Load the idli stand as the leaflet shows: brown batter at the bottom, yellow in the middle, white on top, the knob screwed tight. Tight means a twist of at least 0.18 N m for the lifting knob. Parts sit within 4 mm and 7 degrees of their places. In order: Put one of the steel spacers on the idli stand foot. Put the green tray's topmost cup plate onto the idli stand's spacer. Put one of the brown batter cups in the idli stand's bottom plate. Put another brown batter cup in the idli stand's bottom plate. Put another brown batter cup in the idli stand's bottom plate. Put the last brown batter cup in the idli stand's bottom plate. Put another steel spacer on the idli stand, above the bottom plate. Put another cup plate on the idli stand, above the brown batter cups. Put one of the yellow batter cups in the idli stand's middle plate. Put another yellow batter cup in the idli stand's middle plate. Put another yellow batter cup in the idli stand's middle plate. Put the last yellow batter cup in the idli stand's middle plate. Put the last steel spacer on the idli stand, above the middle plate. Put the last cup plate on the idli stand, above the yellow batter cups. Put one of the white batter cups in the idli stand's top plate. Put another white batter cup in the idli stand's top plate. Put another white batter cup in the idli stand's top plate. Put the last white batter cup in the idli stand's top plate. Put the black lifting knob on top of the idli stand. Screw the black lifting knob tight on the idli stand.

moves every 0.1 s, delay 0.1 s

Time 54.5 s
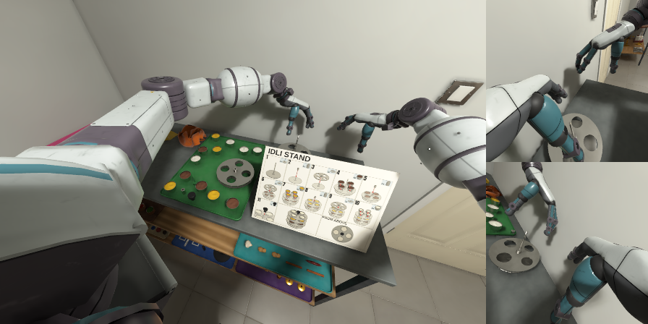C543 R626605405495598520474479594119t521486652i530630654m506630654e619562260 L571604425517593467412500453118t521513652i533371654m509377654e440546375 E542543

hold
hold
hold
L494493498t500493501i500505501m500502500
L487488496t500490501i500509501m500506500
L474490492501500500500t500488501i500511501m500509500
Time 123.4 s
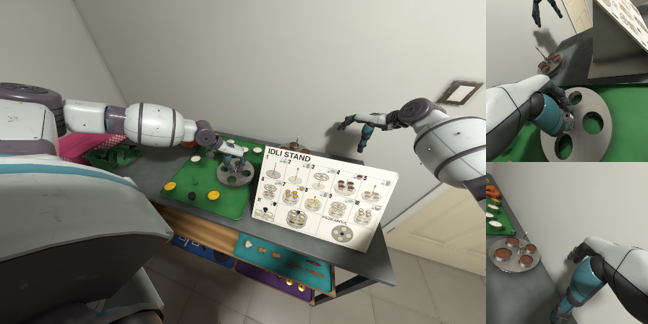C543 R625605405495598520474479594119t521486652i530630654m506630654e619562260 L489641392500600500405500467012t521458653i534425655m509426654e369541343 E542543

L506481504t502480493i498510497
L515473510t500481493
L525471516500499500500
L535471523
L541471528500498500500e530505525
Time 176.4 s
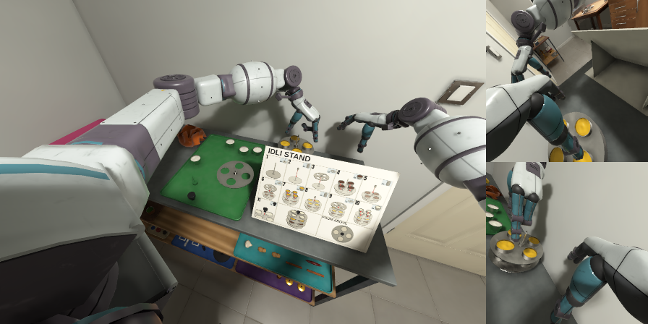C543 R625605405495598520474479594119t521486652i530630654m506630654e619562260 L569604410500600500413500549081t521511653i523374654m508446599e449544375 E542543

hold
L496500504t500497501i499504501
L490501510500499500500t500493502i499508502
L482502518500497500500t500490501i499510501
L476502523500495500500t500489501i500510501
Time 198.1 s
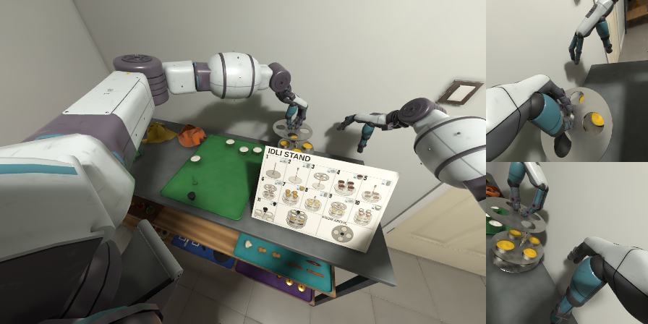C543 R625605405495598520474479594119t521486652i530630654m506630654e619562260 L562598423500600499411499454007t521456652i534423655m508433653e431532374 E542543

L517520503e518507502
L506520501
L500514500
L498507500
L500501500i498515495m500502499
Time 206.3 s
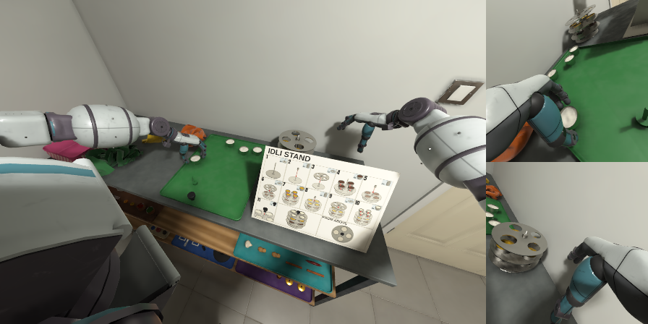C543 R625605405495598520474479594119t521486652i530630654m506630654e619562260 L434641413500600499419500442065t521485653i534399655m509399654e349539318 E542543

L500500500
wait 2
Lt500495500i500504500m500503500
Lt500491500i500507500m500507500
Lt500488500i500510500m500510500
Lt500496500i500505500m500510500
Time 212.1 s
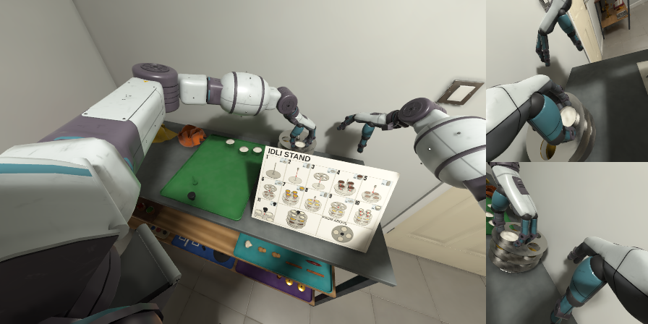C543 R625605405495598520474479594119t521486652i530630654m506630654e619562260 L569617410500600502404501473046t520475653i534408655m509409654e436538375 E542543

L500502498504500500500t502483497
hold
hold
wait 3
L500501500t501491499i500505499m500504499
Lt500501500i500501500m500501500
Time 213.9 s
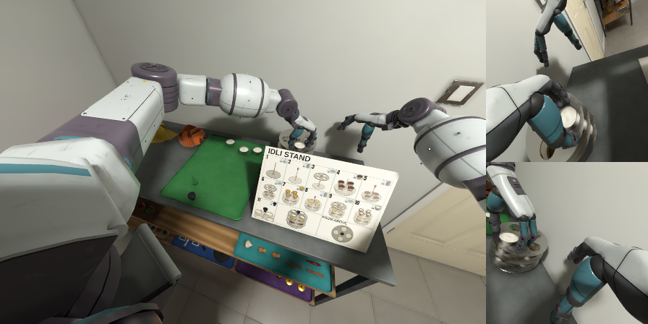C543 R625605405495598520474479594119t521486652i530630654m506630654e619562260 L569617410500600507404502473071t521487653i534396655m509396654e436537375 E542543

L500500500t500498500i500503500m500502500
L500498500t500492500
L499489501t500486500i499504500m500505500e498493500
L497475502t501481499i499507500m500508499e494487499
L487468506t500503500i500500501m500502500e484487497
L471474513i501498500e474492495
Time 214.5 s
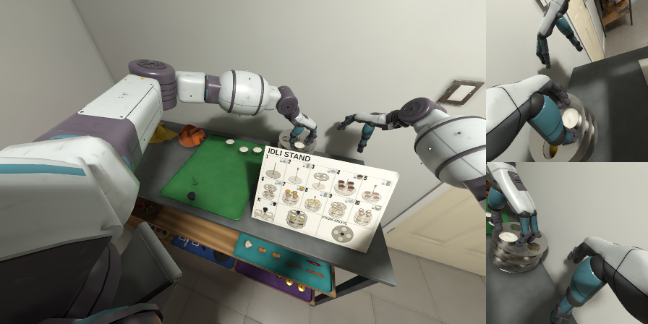C543 R625605405495598520474479594119t521486652i530630654m506630654e619562260 L569613410500600507404502473055t522476653i533401654m509400654e434535374 E542543

L456490519499501500500e465499493
L450503522498502500500e463505492
L450510524i500499500e464507491
L450513524498501500500e467508491
L451511523499501500500e469507490
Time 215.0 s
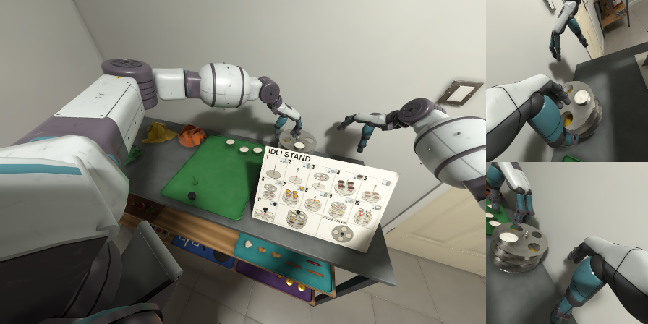C543 R625605405495598520474479594119t521486652i530630654m506630654e619562260 L549609419501600506403502475065t522485653i534399655m509399654e419535371 E542543

L450511522499502501500e470507489
L450511523499502501500e474506490
L449514523498501501500e476506490
L449513523498501500500e477506490
L450510523e478505490
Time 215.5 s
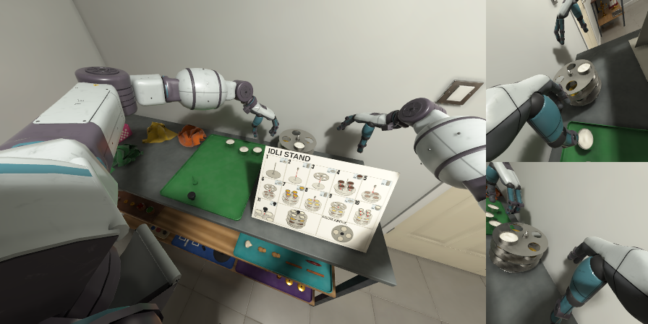C543 R625605405495598520474479594119t521486652i530630654m506630654e619562260 L524615430500600504403501478065t522485653i534399655m509399654e404538366 E542543

L450512522499502500500e481505491
L450513523499502501500
L451511524
L450512523498501501500
L452514522
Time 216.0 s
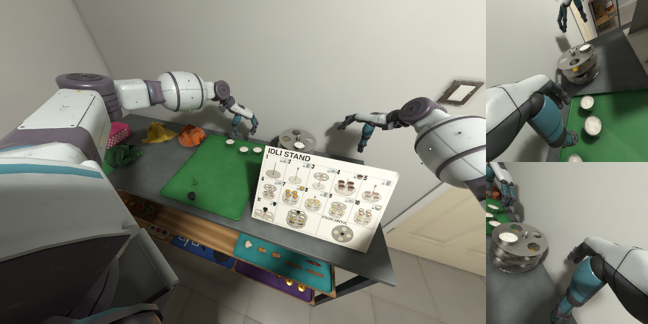C543 R625605405495598520474479594119t521486652i530630654m506630654e619562260 L499620441500600502402501480065t522485653i534399655m509399654e395541361 E542543

L456516520
L466520516500501500500e499503499
L477523510
L488523506
L495522502
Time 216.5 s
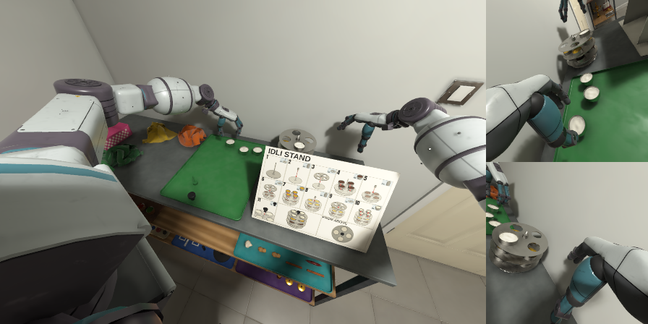C543 R626605405495598520474479594119t521486652i530630654m506630654e619562260 L480629450501600500402501482065t522485653i534399655m509399654e393543360 E542543

L499515501
hold
hold
hold
hold
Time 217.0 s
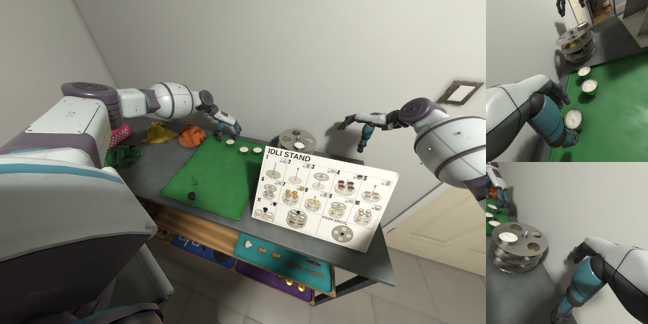C543 R625605405495598520474479594119t521486652i530630654m506630654e619562260 L479635451500600500402500482065t522485653i534399655m509399654e394546361 E542543

L500501500
hold
hold
hold
L502507499
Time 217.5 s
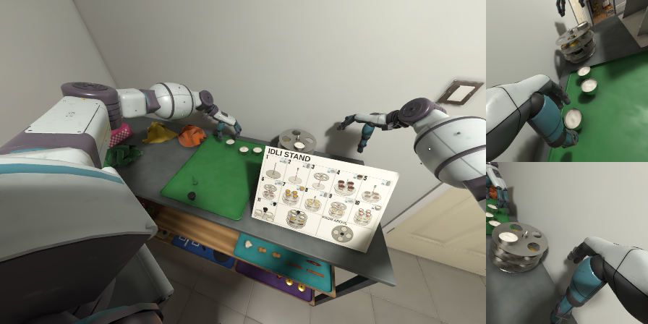C543 R625605405495598520474479594119t521486652i530630654m506630654e619562260 L479635451500600500402500482065t522485653i534399655m509399654e394546361 E542543

L503515499
L503518499
L501514501
L500508501
hold
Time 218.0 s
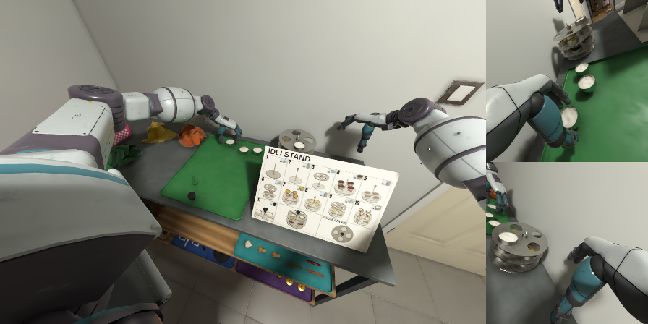C543 R625605405495598520474479594119t521486652i530630654m506630654e619562260 L479642451500600500402500482065t522485653i534399655m509399654e396548361 E542543

L500500499
hold
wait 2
Lt500498500i500502500m500501500
Lt500494500i500505500m500505500
Lt500491500i500509500m500508500
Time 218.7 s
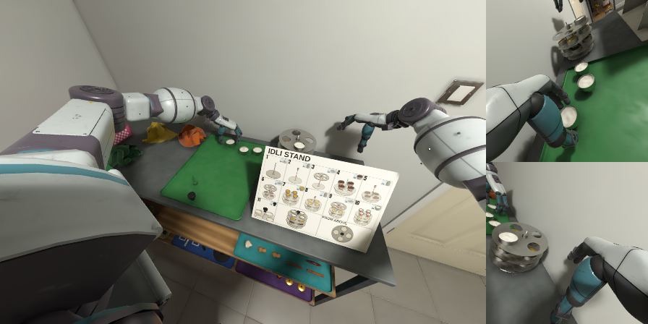C543 R625605405495598520474479594119t521486652i530630654m506630654e619562260 L479642451500600500402500482065t522485653i534399655m509399654e396548361 E542543

Lt500489500i500510500m500510500
Lt500498500i500501500m501500500
Lt500494499i499503499m500502499
Lt501487498i499506499m500504499
Lt501484497i499508498m500507498
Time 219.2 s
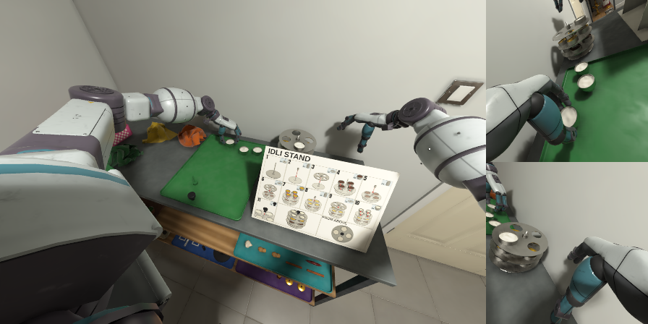C543 R625605405495598520474479594119t521486652i530630654m506630654e619562260 L479642451500600500402500482050t522477653i534406655m509406654e396548361 E542543

L500498500i499508499m500506499
L500490500t501484497i499510498m500508498
L502480500i499510499
L508471499
L517467498
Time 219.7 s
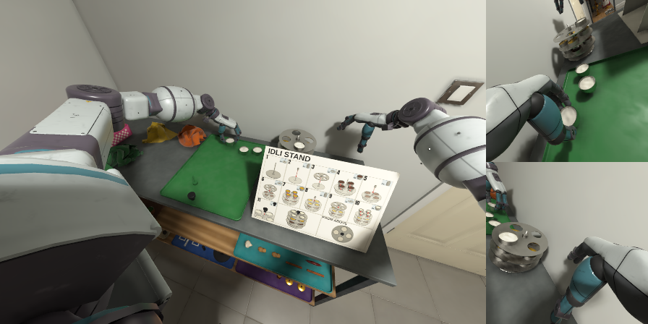C543 R625605405495598520474479594119t521486652i530630654m506630654e619562260 L479638451500600500402500482046t522474653i534408654m509408654e395547361 E542543

L530469496499501501500e509489505
L541473495e517490510
L551479494500502500500e522492512
L553482494
L554483493500502500500
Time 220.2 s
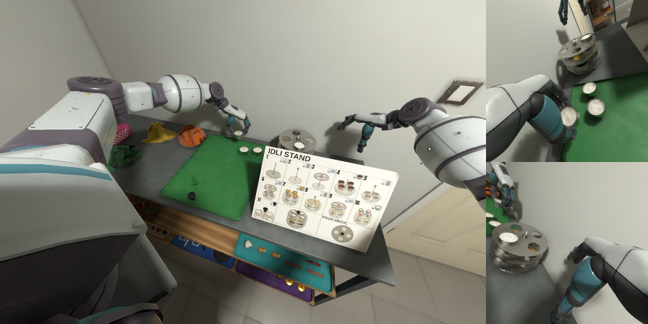C543 R625605405495598520474479594119t521486652i530630654m506630654e619562260 L495624449500600500401500483046t522475653i534408655m509408654e400542364 E542543

L554481493
L554483493500502500500
L554483493e534493512
L555483493500502499500e535492511
L555482494e537492510
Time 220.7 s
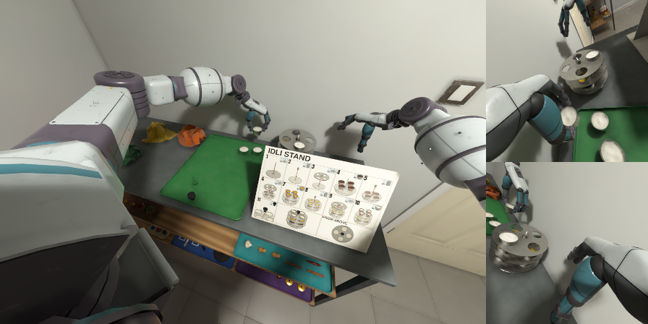C543 R625605405495598520474479594119t521486652i530630654m506630654e619562260 L522616445499600500401499486046t522475653i534408655m509408654e415540370 E542543

L554483493500502500500e539494509
L554483493e540493508
L553483493501502500500e541494508
L553484493e541494506
L551484494e540494504
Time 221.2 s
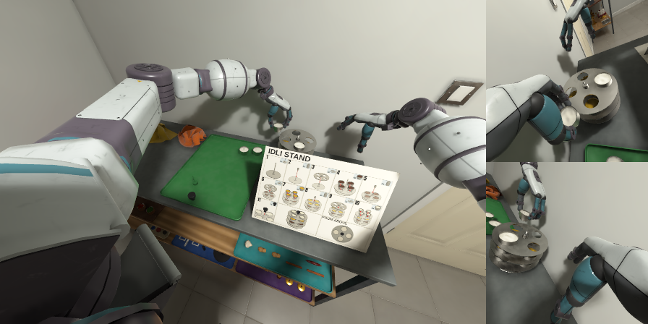C543 R625605405495598520474479594119t521486652i530630654m506630654e619562260 L549608442499600500401499489046t522475653i534408655m509408654e435537375 E542543

L547488494500501499500e539495502
L538498495
L529506497
L516513498
L506514499
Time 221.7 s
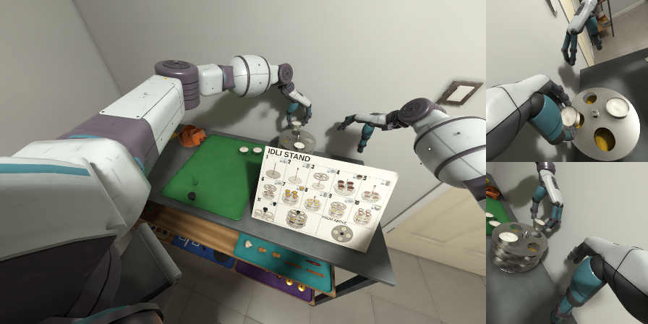C543 R625605405495598520474479594119t521486652i530630654m506630654e619562260 L571604439500600499400500490046t522475653i534408655m509408654e453536376 E542543

L501509500501500500500
L500503500
L500500500
hold
hold
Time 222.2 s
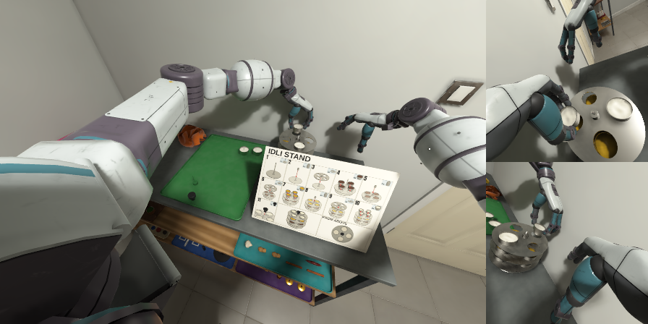C543 R626605405495598520474479594119t521486652i530630654m506630654e619562260 L573608439500600500400500490046t522475653i534408655m509408654e455538376 E542543

hold
hold
hold
L500505500
L500511500
L500515500
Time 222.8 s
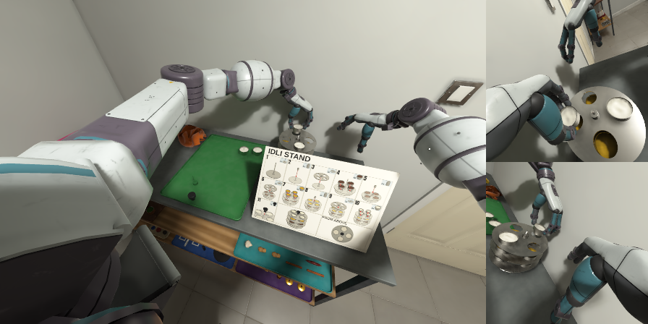C543 R626605405495598520474479594119t521486652i530630654m506630654e619562260 L573609439500600500400500490046t522475653i534408655m509408654e455539376 E542543

L500515500
L500513500
L499511500
L499507500
hold
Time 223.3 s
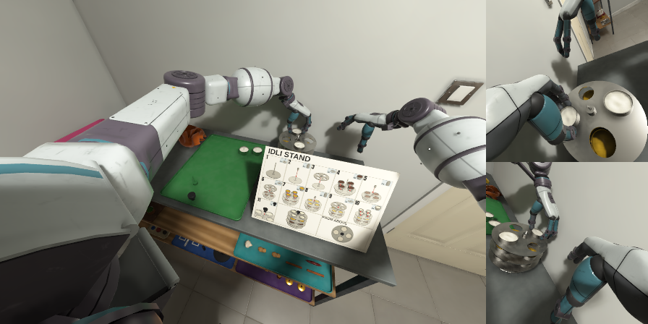C543 R625605405495598520474479594119t521486652i530630654m506630654e619562260 L572616439500600500400500490046t522475653i534408655m509408654e456542375 E542543

hold
hold
L500499500t500492499i500505499m500504499
Lt499500500i500501500m500501500
L500498500t500501500i500499500m500499500
hold
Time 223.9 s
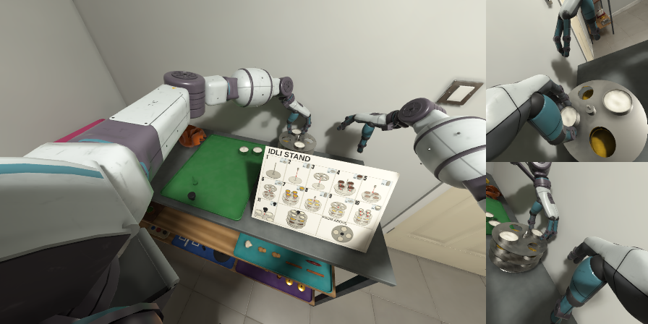C543 R625605405495598520474479594119t521486652i530630654m506630654e619562260 L572616439500600500400500490048t521476653i534408655m509408654e456543375 E542543

L501498500t501500500i500498500m500499500
L500495500m500498500e501494501
L498482500t500505500i500495500m500495500e497488501
L492471499500499500500t500509500i500493500m500491500e489483502
L477473497500494500500m500494500e468482500
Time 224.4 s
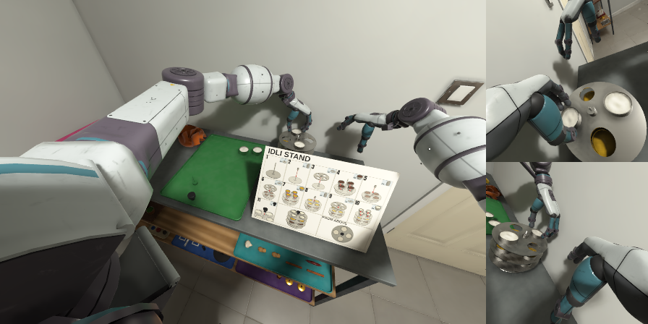C543 R625605405495598520474479594119t521486652i530630654m506630654e619562260 L572612439500600500400500490055t522479653i534403655m509404654e455540375 E542543

L460487495499488500500t500504500e452484499
L451501496499483500500
L452509496499482500500
L455514495500481500500
L458514495500481500500
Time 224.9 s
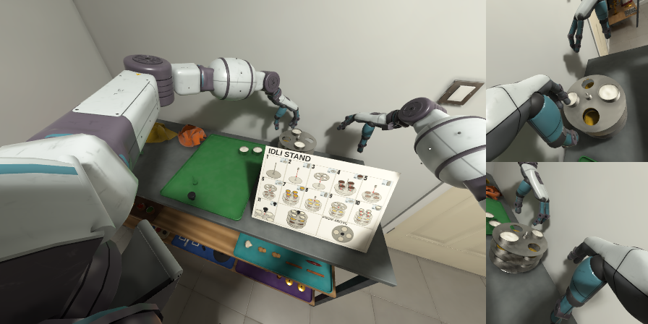C543 R625605405495598520474479594119t521486652i530630654m506630654e619562260 L552608437500600500406500467065t522485653i534399655m509399654e434533374 E542543

L460513495500481500500
L460513496499481500500e465495490
L460512496499481500500e468496490
L460512497500481500500e468499489
L460514496500481501500e470503489
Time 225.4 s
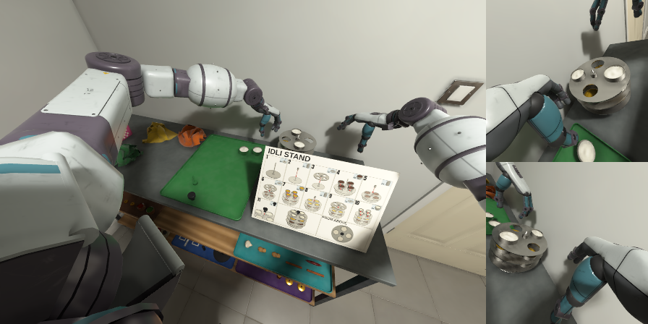C543 R625605405495598520474479594119t521486652i530630654m506630654e619562260 L532615435500600500422500438065t522485653i534399655m509399654e414531369 E542543

L459514496500481501500
L458513496500481500500
L456515495499482500500
L458517495499483500500
L462520496500484501500
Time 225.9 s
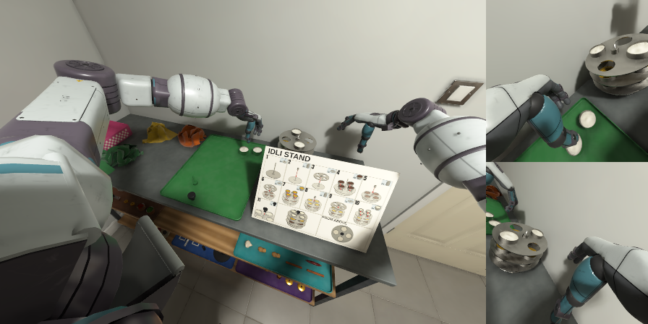C543 R625605405494598520474479594119t521486652i530630654m506630654e619562260 L511622433501600500446500416065t522485653i534399655m509399654e398534363 E542543

L471525497500489501500
L481526498500494501500
L492524499
L497518500e505501503
L500510501
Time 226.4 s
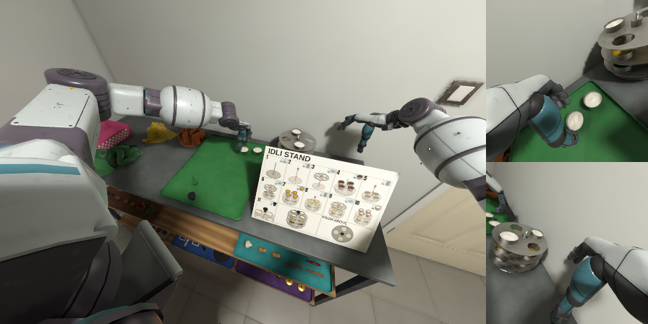C543 R625605405495598520474479594119t521486652i530630654m506630654e619562260 L500633432500600500458500409065t522485653i534399655m509399654e391537359 E542543

L500503501
L500500500500499500500
hold
L500501499500500500500
hold
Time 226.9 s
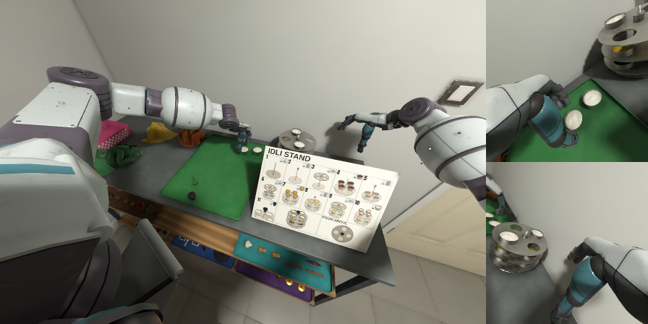C543 R625605405495598520474479594119t521486652i530630654m506630654e619562260 L500635432500600500459500409065t522485653i534399655m509399654e392537360 E542543

hold
hold
L502507500
L503515500
L503518500
L501515500
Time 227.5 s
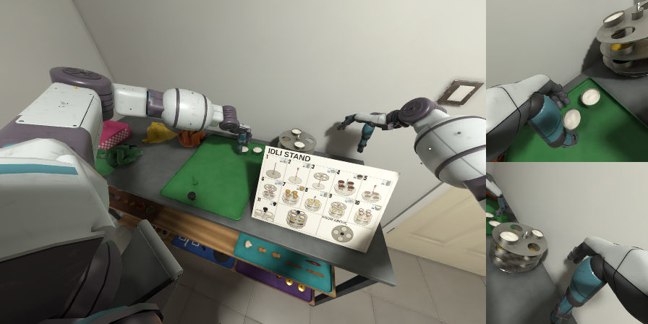C543 R625605405495598520474479594119t521486652i530630654m506630654e619562260 L500638432500600500458500409065t522485653i534399655m509399654e393538361 E542543

L500508500
hold
hold
hold
hold
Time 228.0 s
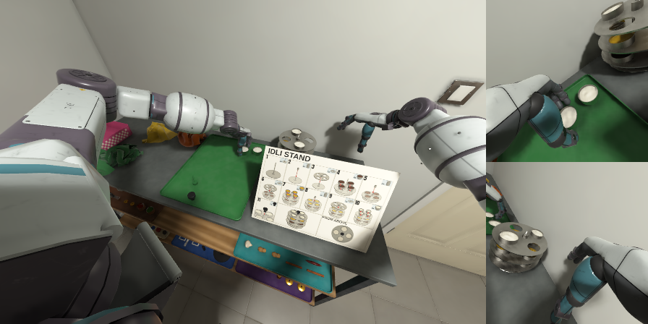C543 R625605405495598520474479594119t521486652i530630654m506630654e619562260 L500641432500600500458500409065t522485653i534399655m509399654e395539361 E542543

Lt500497500i500502500m500501501
Lt500493500i500505500m500505501
Lt500490500i500509500m500508500
Lt500490500i500510500m500510500
Lt500499500i499501500m500501500
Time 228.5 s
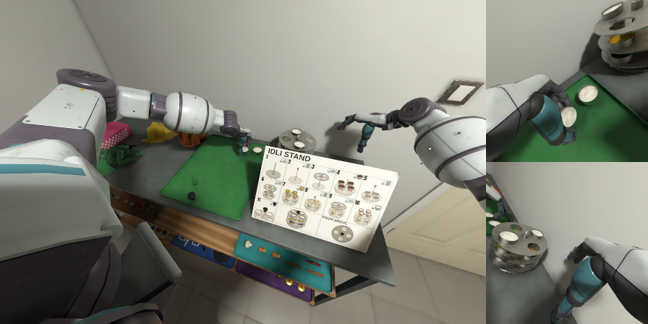C543 R625605405495598520474479594119t521486652i530630654m506630654e619562260 L500642432500600500458500409052t522477653i534406655m509405655e394539361 E542543

Lt500495499i499502499m500502499
Lt501487498i499505499m500505498
Lt501484497i499508499m500508498
L500498500
L500490500t501484497i499510498m500509498
L501479500
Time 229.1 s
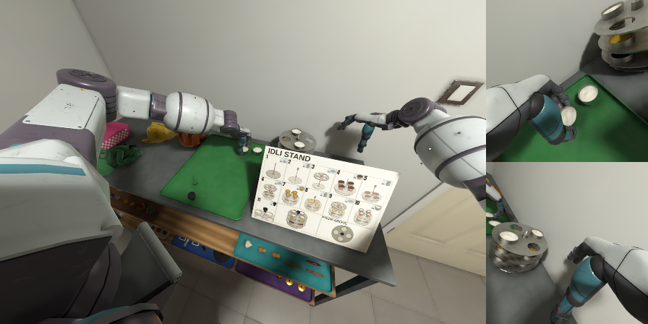C543 R625605405495598520474479594119t521486652i530630654m506630654e619562260 L500641432500600500458500409046t522474653i533407655m509407654e394539361 E542543

L504467500
L509461499i499509499e498489499
L522459497e507487504
L535461496e519487510
L547467495e530489515
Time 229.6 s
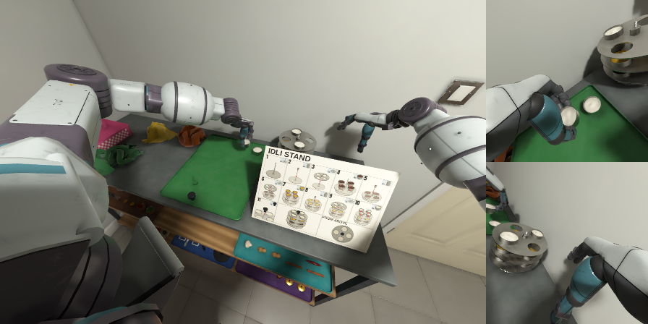C543 R625605405495598520474479594119t521486652i530630654m506630654e619562260 L504626432500600500459500409046t522474653i534408654m509408654e393535361 E542543

L553473496e537489517
L555479494e542491518
L556477494e545489517
L555477494e545488515
L555476494e546488513
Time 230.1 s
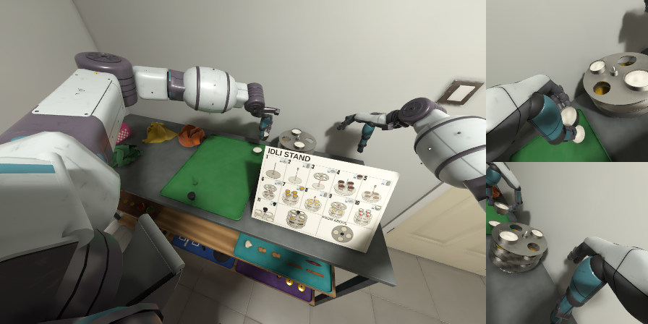C543 R625605405495598520474479594119t521486652i530630654m506630654e619562260 L529613429500600500459500409046t522474653i534408655m509408654e411530368 E542543

L555477495e547488511
L555478494e547489509
L555478494e548489507
L555478494e549489505
L555478494e550489503
